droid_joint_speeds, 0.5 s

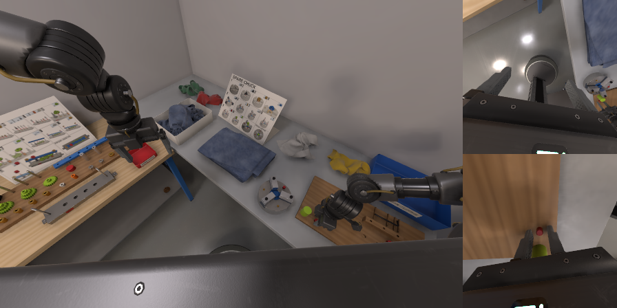R joints 60 65 -114 119 -48 -34 74, 278 -396 35, 0 0 -100, -87 50 0, 29. L joints 129 32 -127 128 -59 18 -167, 431 238 369, 0 0 -100, 22 -97 0, 110. Torso joints 923. Base. Camera 124 -4 761, 60 -3 -80, -6 -100 0

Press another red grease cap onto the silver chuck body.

[0.00, 0.00, 0.00, 0.00, -0.01, 0.00, 0.01, 1.00, 0.00, 0.00, 0.00, 0.00, 0.00, 0.00, 0.00, 0.00, 0.000, 0.000, 0.000, 0.000]
